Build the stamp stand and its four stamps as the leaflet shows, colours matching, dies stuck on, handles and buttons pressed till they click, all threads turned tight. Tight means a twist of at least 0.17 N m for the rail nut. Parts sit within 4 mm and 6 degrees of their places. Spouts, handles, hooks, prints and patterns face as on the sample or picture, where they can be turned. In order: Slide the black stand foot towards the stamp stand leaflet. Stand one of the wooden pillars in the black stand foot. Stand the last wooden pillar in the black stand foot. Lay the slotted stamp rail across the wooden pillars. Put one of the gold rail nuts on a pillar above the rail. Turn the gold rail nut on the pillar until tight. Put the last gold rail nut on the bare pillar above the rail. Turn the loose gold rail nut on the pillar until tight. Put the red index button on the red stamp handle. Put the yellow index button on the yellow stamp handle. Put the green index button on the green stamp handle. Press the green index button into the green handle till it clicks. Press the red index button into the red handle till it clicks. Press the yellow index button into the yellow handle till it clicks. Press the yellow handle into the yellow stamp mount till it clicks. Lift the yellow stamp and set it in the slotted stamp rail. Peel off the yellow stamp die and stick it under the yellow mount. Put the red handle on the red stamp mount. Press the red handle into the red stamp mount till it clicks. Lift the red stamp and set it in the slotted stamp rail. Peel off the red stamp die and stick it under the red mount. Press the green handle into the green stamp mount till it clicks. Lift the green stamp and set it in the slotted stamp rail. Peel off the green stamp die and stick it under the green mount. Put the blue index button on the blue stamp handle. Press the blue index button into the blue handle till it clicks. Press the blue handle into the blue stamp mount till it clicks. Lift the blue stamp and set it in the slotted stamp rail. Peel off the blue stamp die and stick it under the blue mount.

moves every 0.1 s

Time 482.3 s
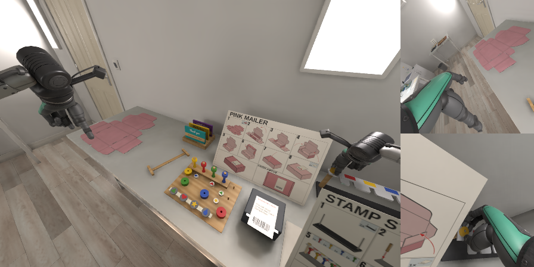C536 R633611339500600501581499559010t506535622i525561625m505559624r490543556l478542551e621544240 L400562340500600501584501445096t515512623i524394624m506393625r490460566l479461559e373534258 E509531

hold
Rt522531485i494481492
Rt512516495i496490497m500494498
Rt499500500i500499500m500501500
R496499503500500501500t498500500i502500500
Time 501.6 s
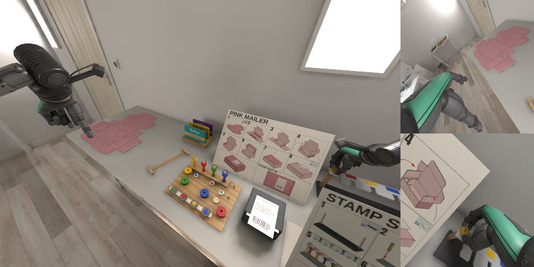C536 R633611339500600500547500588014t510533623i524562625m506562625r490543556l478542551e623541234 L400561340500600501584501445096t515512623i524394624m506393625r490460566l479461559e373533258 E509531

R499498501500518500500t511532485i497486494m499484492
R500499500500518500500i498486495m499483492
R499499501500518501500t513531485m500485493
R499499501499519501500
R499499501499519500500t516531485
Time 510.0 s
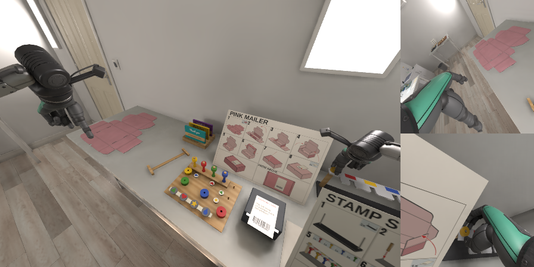C536 R633611339499600501581500558019t505531623i525565625m506565625r490543556l478541551e621542241 L400561340500600501584501445096t515512623i524394624m506393625r490460566l479461559e373533258 E509531

Rt510488501i499509500m500511500r500499504l500499503
Rt509491501i499506500m500506500r500498507l501498506
Rt504498501i499501500m500500501
R501500499500497500500m500498500r500500503l500500503
R500500499500491499500t500501500r500500502l500500502
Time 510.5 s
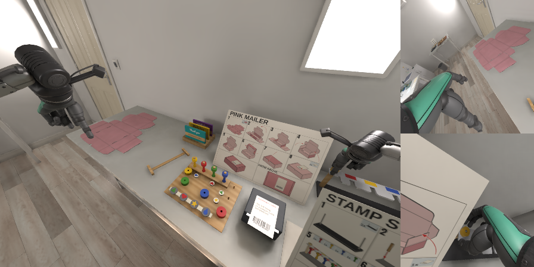C536 R633611339499600500579500561035t514521624i524572625m506572625r490541563l478540558e621542241 L400561340500600501584501445096t515512623i524394624m506393625r490460566l479461559e373533258 E509531

R500500499500481499500r500500502
R500499500500468500500
R500499499500460500500t501500500r500500502l501500501
R501499499500458500500
R501499500501462500500
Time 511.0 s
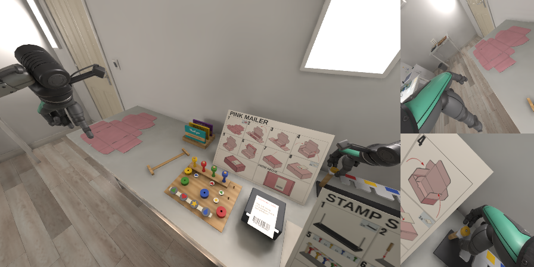C536 R632611339500600499530501595035t515521624i524571625m506572625r490541566l479539559e623542234 L400561340500600501584501445096t515512623i524394624m506393625r490460566l479461559e373533258 E509531

R501499501501470500500
R501499500501479500500
R501499500501489500500
hold
hold
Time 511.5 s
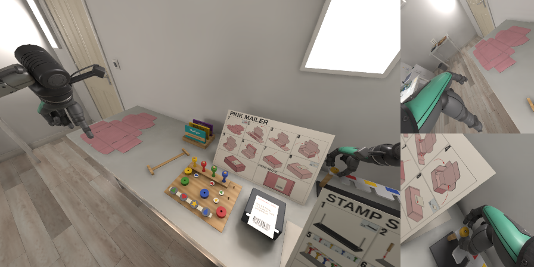C536 R633611339499600500504500600035t515521624i524571625m506572625r490541566l479539560e623542234 L400561340500600501584501445096t515512623i524394624m506393625r490460566l479461559e373533258 E509531

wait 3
R501500499t500502500i500498500m500498500
Rt500504500i500496500m500496500
R501500499t500504500m500496500
Rt500504500i500496500m500496500
Rt500503500i500496500m500496500
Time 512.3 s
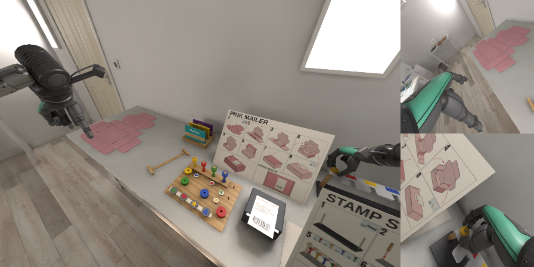C536 R633611339499600500505500600026t515526624i524567625m506567625r490541566l479539560e623543233 L400561340500600501584501445096t515512623i524394624m506393625r490460566l479461559e373533258 E509531

Rt500503500i500496500m500496500
Rt500503500i500496500m500496500
Rt500503500i500501500m500496500
Rt500504500m500496500
Rt500499500i500499500m501500500
Rt500510498i499493499m500495498r500500499l500500499
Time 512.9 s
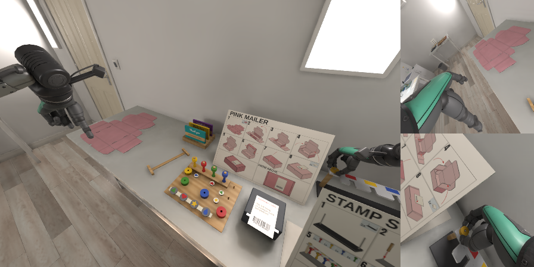C536 R633611339499600500505500600020t516529624i524566625m506563626r490541566l479539560e623543233 L400561340500600501584501445096t515512623i524394624m506393625r490460566l479461559e373533258 E509531

Rt502521493i498488497m499490495r500500497l500500497
Rt502524491i498487496m499488495
Rt502522492r500500497l501500497
Rt502522492i498487496r500500497
Rm500488495l501501498
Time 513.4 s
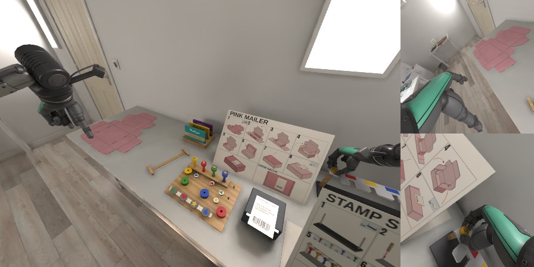C536 R633611339499600500505500600015t515532624i524563625m506561625r490541562l479539556e623543233 L400561340500600501584501445096t515512623i524394624m506393625r490460566l479461559e373533258 E509531

R500500500499500500500r500500497l500501498
hold
Rm500489495r500501497l500500498
R500500500500501500500
R499500500500507500500t502523491r500501498l500501498
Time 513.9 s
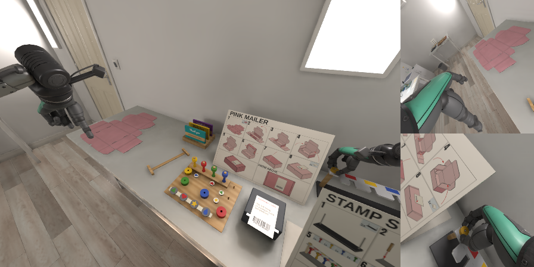C536 R633611339499600500505500600015t516532624i524563625m506561625r490541558l479540553e623543234 L400561340500600501584501445096t515512623i524394624m506393625r490460566l479461559e373533258 E509531

R499500500500513500500e500495498
R499500500500517500500r500501498
R499500500500518500500t504526489i497486495m499487494l500501499
R500500500500518500500t505523492i498488496m499488495r500501499
R500500500499518501500t507523492
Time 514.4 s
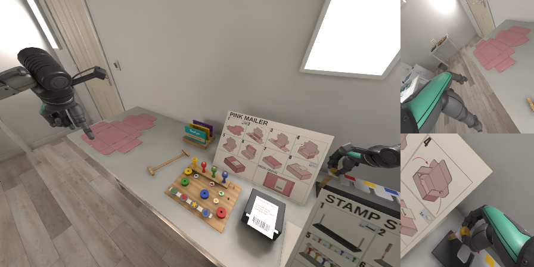C536 R633612339500600500533500594015t511532623i524562625m506561625r490542556l478542551e623542234 L400562340500600501584501445096t515512623i524394624m506393625r490460566l479461559e373534258 E509531

R500500500499518501500t509526490i497486495m499487494
R500499500500518500500t510529487i497485494m499485493
R500499500500518500500t511532485i497484493m499483492
R500499500500518500500t512532486i497484494
R499499501500518500500t513531486
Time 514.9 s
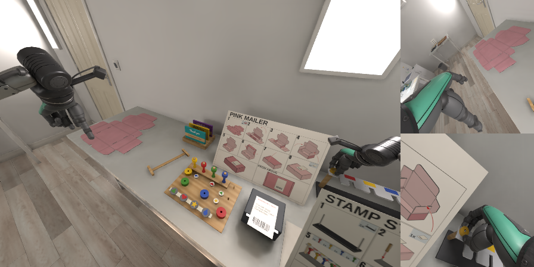C536 R633612339500600500561500579012t509533623i525561625m505561625r490543556l478542551e622542236 L400562340500600501584501445096t515512623i524394624m506393625r490460566l479461559e373534258 E509531

R499499501500518500500t514531486e497498513
R499500501500518500500
R499499501500517500500t518531485
R499499501500511501500i495484493m500486493
R499499501499505501500
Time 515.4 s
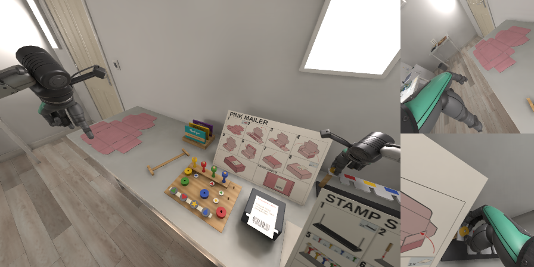C536 R633611339500600501581499559010t506535622i525560625m506559625r490543556l478542551e621542241 L400562340500600501584501445096t515512623i524394624m506393625r490460566l479461559e373533258 E509531

Rt521531486i495483493
hold
Rt514524490i498485494m500493496
Rt503508498i500494498m500505503
Rt497499500i500499500m500509505
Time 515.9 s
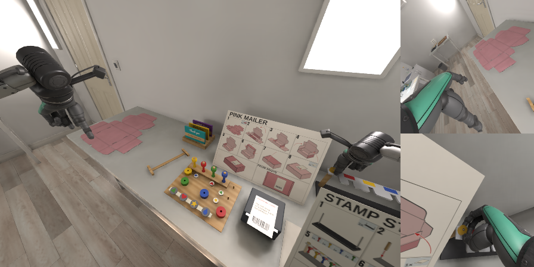C536 R634612338500600500582500558005t511535623i523564625m506548619r490543556l478542551e621542241 L400562340500600501584501445096t515512623i524394624m506393625r490460566l479461559e373534259 E509531

Rt498498500i500500499m500510505
Rt499497499i499500499m501511504
Ri500501499m501512504
Rt501494500i500504500m501518505r500499501l500499501
Rt503490501i500509500m501526506r500497503
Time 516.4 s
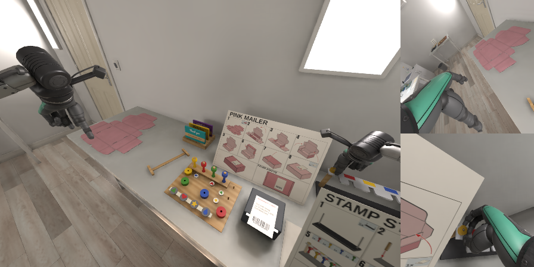C536 R634611339500600500582500557013t509531622i523567625m505552619r490542556l478542551e621542242 L400562340500600501584501445096t515512623i524394624m506393625r490460566l479461559e373534259 E509531

Rt504491502i500507501m501529507r500498506l500499504
Rt504495501i500502500m501524505l501497505
R500501501500498500500t503498501m500502501r500500503l501498505
R500500499500494500500i500498500m500493500r500500502l501499504
R500499498500487500500r500500502
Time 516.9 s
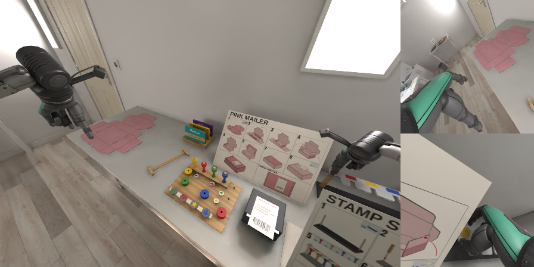C536 R633611339500600500579500561037t514522624i523572625m506576626r490540562l479539557e621542241 L400562340500600500584501445096t515512623i524394624m506393625r490460566l479461559e373533258 E509532

R500499499500474500500r500500502
R500500500501463500500r500500502l500500501
R501500500501459500500r500500502l500500501
R501499500500460500500
R501498500501466500500
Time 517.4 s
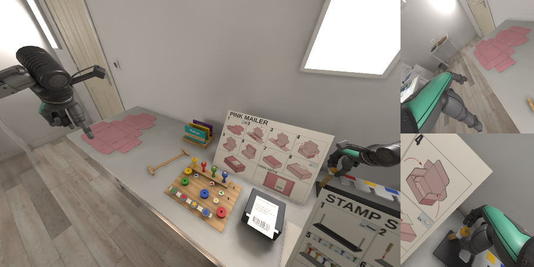C536 R633612339500600499530501595035t514522624i523571626m506572626r490540566l479539559e623542234 L400562340500600501584501445096t515512623i524394624m506393625r490460566l479461559e373533258 E509531

R501499500501473500500
R501499500501483500500
hold
hold
hold
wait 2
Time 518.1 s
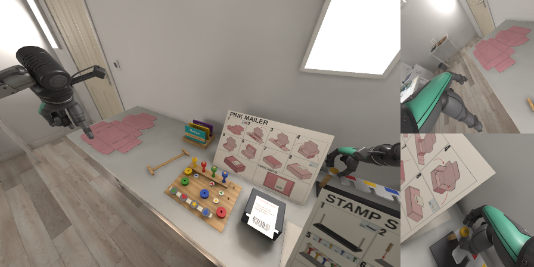C536 R633611339499600500504500600035t514522624i523571626m506572626r490540566l479539559e623543234 L400562340500600501584501445096t515512623i524394624m506393625r490460566l479461559e373533258 E509531

Rt501502501i500497500m500496500
R500500499t501504501i500494500m500494500
Rt500505500m500494500
Rt500506500i500494500m500494500
Rt500506500i500494500m500494500
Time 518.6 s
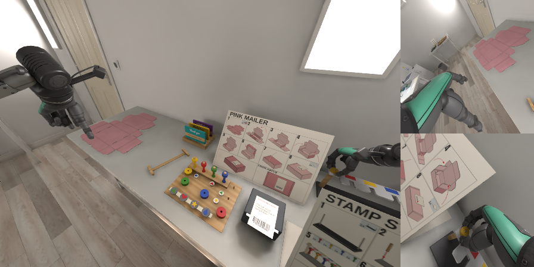C536 R633611339499600500504500600021t515528625i524564626m506564626r490540566l479539559e623543234 L400562340500600501584501445096t515512623i524394624m506393625r490460566l479461559e373533258 E509531

Rt500505500i500494500m500494500
Ri500499499m500499499
Rt501514495i499493497m500493496r500500499l500500499
Rt503527489i498487495m499487493r500500497l501500497
R500500500t504535484i497482493m499482491
Rt504533485r500500497l501501497
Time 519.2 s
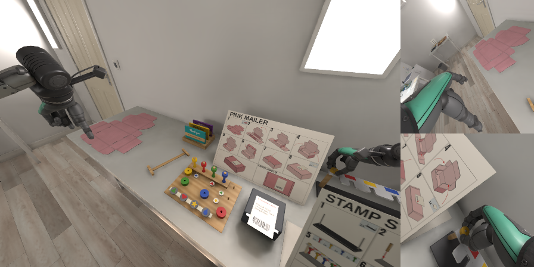C536 R633611339499600500504500600015t515532624i524562625m506562625r490540563l479539557e623543234 L400562340500600501584501445096t515512623i524394624m506393625r490460566l479461559e373534258 E509531

Rr500500497
Rl500500498
Rr500500497l500500498
hold
R500499500500501500500r500501497l500501498
R500499500500507500500
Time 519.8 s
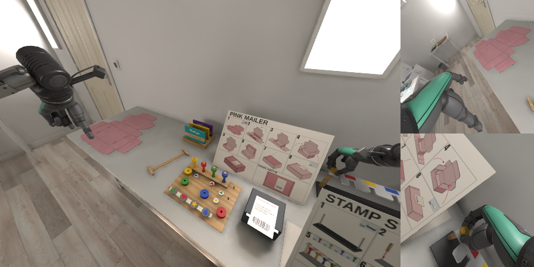C536 R633611339499600500506500600015t515532624i524562625m507562625r491541558l479540553e623543234 L400562340500600501584501445096t515512623i524394624m506393625r490460566l479461559e373533258 E509531

R499499501500513500500
R499500501500517500500r499501499l500501499e500495500
R500500501500518500500
R500500501500518500500
R500500500499518500500t510533485i497485494r500501499l500501499
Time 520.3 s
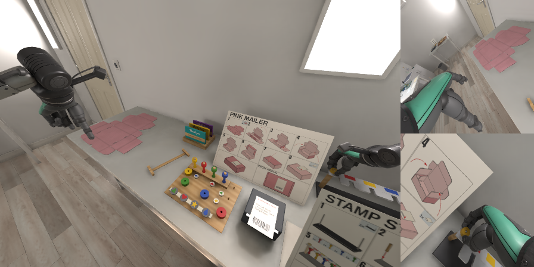C536 R633612340500600500536500593014t509532624i524559624m507563625r490542557l478542552e623542234 L400562340500600501584501445096t515512623i524394624m506393625r490460566l479461559e373534258 E509531

R501500500499518500500
R501499500500518500500
R501499500500519500500t515533485r500501499
R501499500500519500500
R500499500500518501500
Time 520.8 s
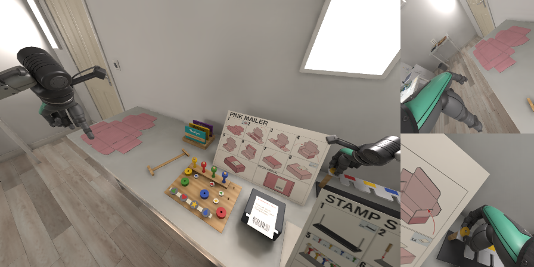C536 R633612339500600500564500577013t507533623i525559624m507562625r490543556l478542551e622542237 L400562340500600501584501445096t515512623i524394624m506393625r490460566l479461559e373534258 E509531

R500499501500518501500t517533484i496485494m498482491
R500500501499519500500t519533485e496498514
R500500500499518500500t521533484
R499499500500511500500
Rt523534484i497484494m498483492
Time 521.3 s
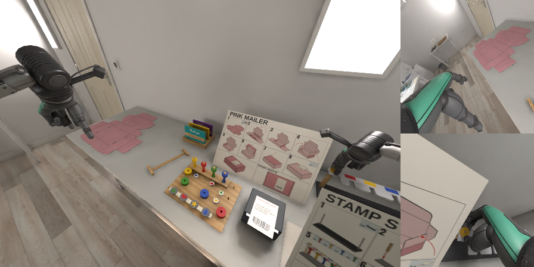C536 R633611339500600501581500559012t505533623i524560625m507561624r490543555l478542551e621541241 L400562340500600501584501445096t515512623i524394624m506393625r490460566l479461559e373533258 E509531

hold
hold
Rt518526490i496487495m499489495
Rt506509498i498495498m500497498
Rt499499500i499500500m501501500
R498500502t500498500i500501500m501502500
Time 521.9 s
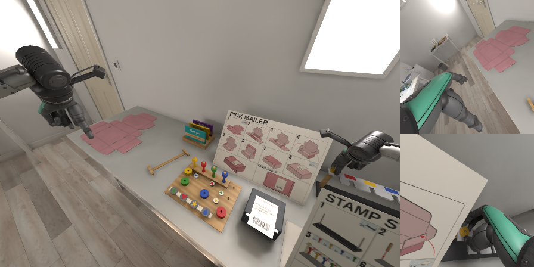C536 R633611339500600501581500558013t505533623i525561625m506560624r490543555l478542551e621541241 L400562340500600501584501445096t515512623i524394624m506393625r490460566l479461559e373533258 E509531

Rt501498500i500502500m501502500
Rt502498500i500502500m500503500
Rt504495500i500506500m500506500r500499501l500499501
Rt508490501i499509500m500512501r500499502l501498504
Rt509491501m500511501r500499505l500499503
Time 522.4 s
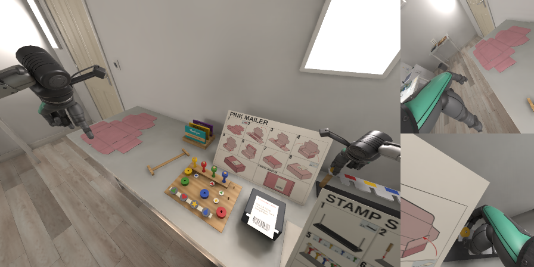C536 R633611340500600501581500558027t509525623i525567625m506568625r490542557l478541552e621541242 L400562340500600501584501445096t515512623i524394624m506393625r490460566l479461559e373533258 E509531

Rt506496501i499504500m500504500r500499504l501498505
Rm500499500r500499507l500499503
R500500499500494500500t501501500r500499505l500500503
R500500500500486500500r500499504l500500502
R500499500500474500500r500500502
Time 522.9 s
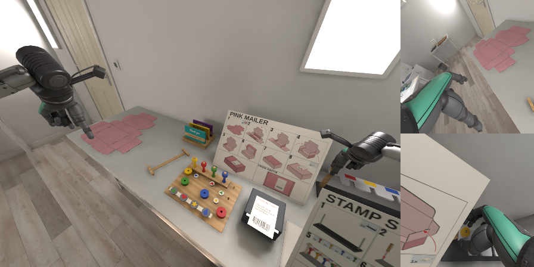C536 R633611340500600500575500566035t515521624i524571625m506572625r490540565l478540558e621541240 L400562340500600501584501445096t515512623i524394624m506393625r490460566l479461559e373533258 E509531

R500499499500463500500
R500499499500459500500l501500501
R501499500500461500500
R501499500501467499500
R501499500501473500500
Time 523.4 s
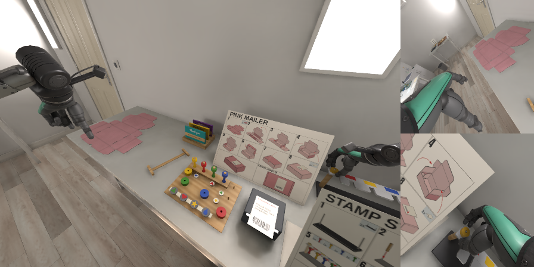C536 R632612339500600499520501598035t515522624i524571625m506572625r490540566l479540559e623542234 L400562340500600501584501445096t515512623i524394624m506393625r490460566l479461559e373533258 E509531

R501499501501483500500
R500499500501492500500
hold
hold
R500500500
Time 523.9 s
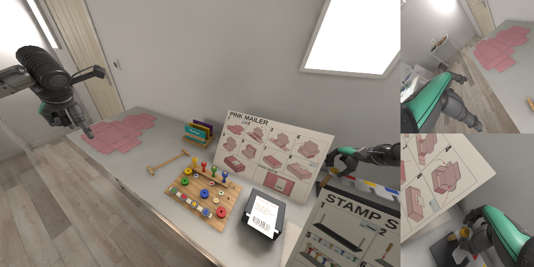C536 R633611340499600500504500600035t515522624i524571625m506572625r490540566l479540559e623542234 L400562340500600501584501445096t515512623i524394624m506393625r490460566l479461559e373533258 E509531

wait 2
R501500499
R501500498t500502500i500498500m500497500
Rt500504500i500495500m500495500
Rm500495500
Rt500504500i500495500m500495500
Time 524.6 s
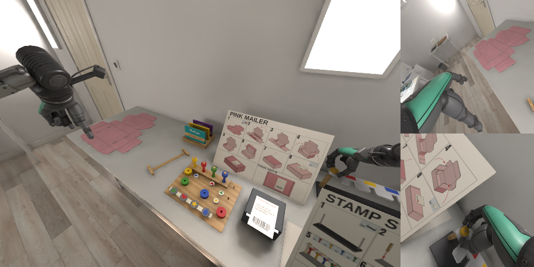C536 R633611339499600500504500600027t515525624i524567625m506568625r490540566l479540559e623542234 L400562340500600501584501445096t515512623i524394624m506393625r490460566l479461559e373533258 E509531

Rt500503500i500495500m500495500
Rt500503500i500495500m500495500
Rt500504500i500495500m500495500
Ri499500500m500500499
Rt500501500m500501499
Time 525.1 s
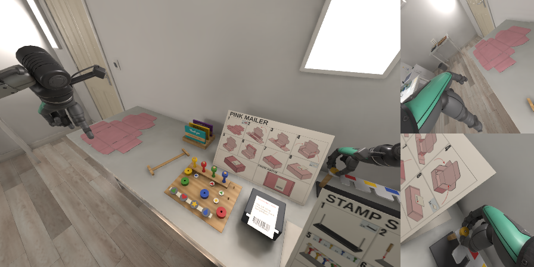C536 R633611339499600500504500600020t515529624i524563626m506564625r490540566l479540559e623542234 L400562340500600501584501445096t515512623i524394624m506393625r490460566l479461559e373533258 E509531

Rt501511497i498492498m500493497r500500499
Rt502523492i498485495m499485495r500500497l500500498
Rt502524491i498484494m499485494
Rt503525490m499486494r500500497l500500497
Rr500500497
Rl501501498
Rt502521492i498488496m500489495r500500497l501501498
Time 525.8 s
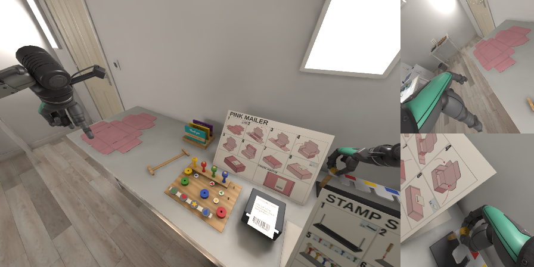C536 R633611339500600500504500600015t515531624i524561625m506561625r490540561l479540555e623542234 L400562340500600501584501445096t515512623i524394624m506393625r490460566l479461559e373533258 E509531

Rl500501498
R500499499499502500500r500500497l500500498
R500499499499508500500i497488496l500500498
R500500499500513500500t502523491i497487495m499487494r499501498l500500498
R500499499500517500500t503525491i497486495l500501498
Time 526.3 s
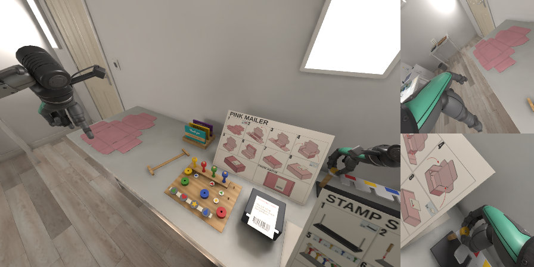C536 R633611339500600500517500599015t513531623i525561625m506561625r490541557l479541552e623542233 L400562340500600501584501445096t515512623i524394624m506393625r490460566l479461559e373533258 E509532

R500499499500518500500e500495501
R500500500500518500500t505522492i497487496r500501499l500501499
R500499500500518501500t507525490i496486495m500485494
R500499500500518501500t509529488i496485494m500484493r500502499
R501500500500518500500t510530487i496484493m500483492
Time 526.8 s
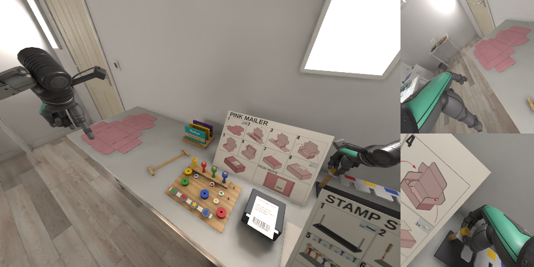C536 R633612339499600501547500588014t509532623i525559625m506562625r490543556l478542551e623541234 L400562340500600500584501445096t515512623i524394624m506393625r490460566l479461559e373534258 E509531

R501499500500518500500t512530487m499482491
R501499499499519500500
R501500499499519500500t515531486
R500500500499518500500
R498499500500518500500
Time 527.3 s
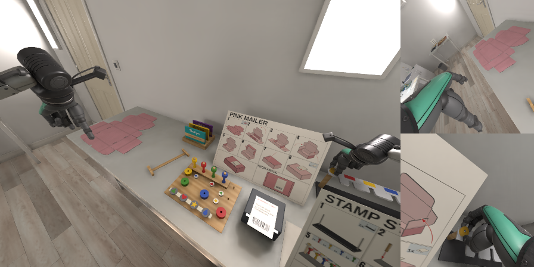C536 R633612339500600500573500568011t508533622i526559625m505559624r490543556l478542551e622542238 L400562340500600501584501445096t515512623i524394624m506393625r490460566l479461559e373534258 E509531

R498499501500517501500t516530486i494483492m500487493e497498511
R498499501500511501500
R498499501t519529487i495481492
R498499501
Ri496479491m500491496
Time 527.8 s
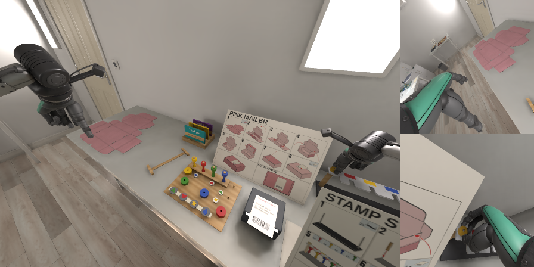C536 R634611338500600500582500558007t511534623i526562625m505551620r490543556l478542551e621541241 L400561340500600501584501445096t515512623i524394624m506393625r490460566l479461559e373533259 E509532

Rt513523491i495484494m500496499
Rt503507498i499494498m500504502
Rt498499500i501500500m500507503
Rt499498500i501500500m500508503
Rt500498500i501501500m500509504
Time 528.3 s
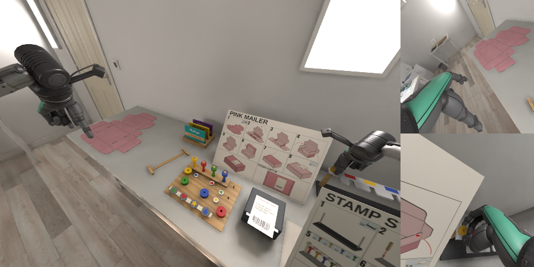C536 R634611338500600500582500557010t510532623i525564626m505549619r490543556l478542551e621541241 L400561340500600501584501445096t515512623i524394624m506393625r490460566l479461559e373533259 E509531

Rt500497500m500510504
Rt501494500i500504499m501516504r500499501l500499501
Rt503491501i499508499m501525506r500499502
Rt504493501i499509499m502529506r500498506l501498505
Rt503496501i498506499m502529507r500499504l501499504
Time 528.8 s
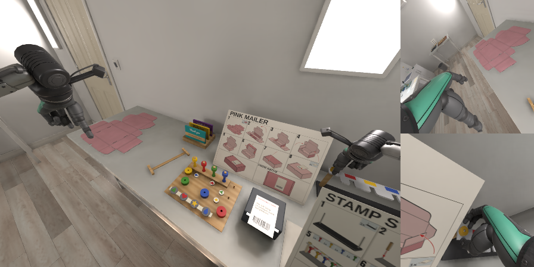C536 R633610339500600501582500558035t513523624i524574625m506574625r490541560l478540554e621541241 L400561340500600501584501445096t515512623i524394624m506393625r490460566l479461559e373533259 E509531

Rt502498501i499501500m501513503l501499506
Ri500498501m500496501r500498503l500499504
Rm499491499r500498503
Rt501500500i500498500r500499503l500500502
Rm500497499
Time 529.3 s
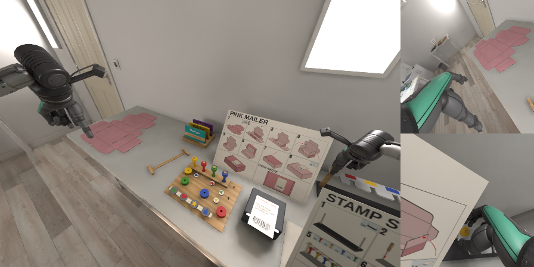C536 R633611339500600501581500558036t515522624i524572625m506573625r490539564l478539559e621541241 L400561340500600501584501445096t515512623i524394624m506393625r490460566l479461559e373533258 E509531

hold
Rm500499500r500501501
Rr500501501
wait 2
Li499500500m500507500
Li496500500m499533495
